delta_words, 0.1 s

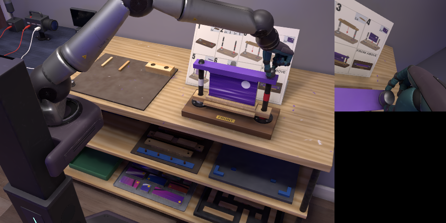R 323 609 952, 0 100 0, 81 0 59, 12, tips 8 27 125, 21 64 125, 7 45 69, -10 42 62, -22 41 55. Base. Camera 847, -3 63 78, 100 4 0

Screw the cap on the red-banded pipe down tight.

R up 1 tipaway 0 close 12t510515496i497488496m500500499r500500500l500500500 B500500500
